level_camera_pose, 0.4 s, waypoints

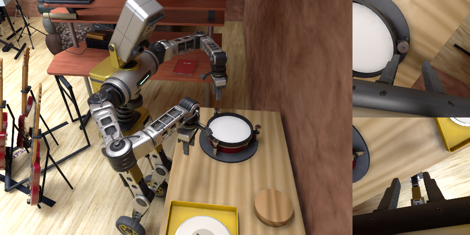R 25 838 772, 0 100 0, -43 0 -90, 44. L 180 873 1165, 0 100 0, -16 0 99, 44. Base. Camera 1060, -2 66 75, 100 3 0
R506710443500600500457500410044 L545718541500600500484500599044 B500500500

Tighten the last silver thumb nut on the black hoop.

R506709443 L543711554500600500462500593044
